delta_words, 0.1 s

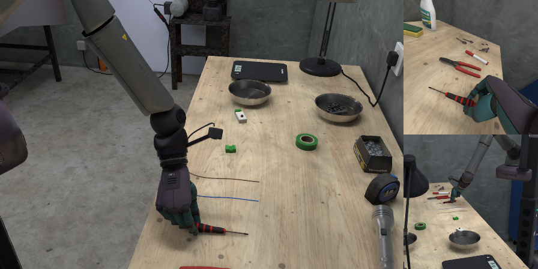R -10 610 555, 31 95 -5, -16 0 -99, 5, tips 16 33 125, 16 61 126, 7 45 63, -10 43 56, -22 42 51. Camera 1526, 0 56 83, 100 -1 0

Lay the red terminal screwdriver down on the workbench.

R left 1 down 1 tipaway 0 close 3t500499500i500501500m500500500r500500500l500500500
